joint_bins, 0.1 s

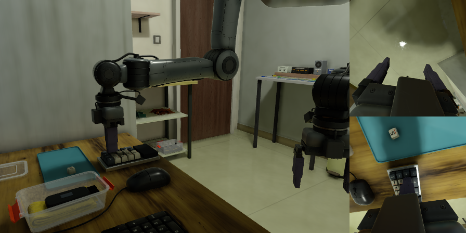R joints -1 -1 49 95 6 -93 -10, 282 -544 48, 0 0 -100, -71 -70 0, 0. L joints -1 1 -44 90 8 -88 36, 321 -11 19, 0 0 -100, 0 -100 0, 94. Torso joints 516. Base. Camera 910 -208 308, -94 -23 -24, -23 97 -1

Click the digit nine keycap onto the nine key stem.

128 128 128 127 128 130 128 0 128 128 128 128 128 128 128 255 128 128 128 128
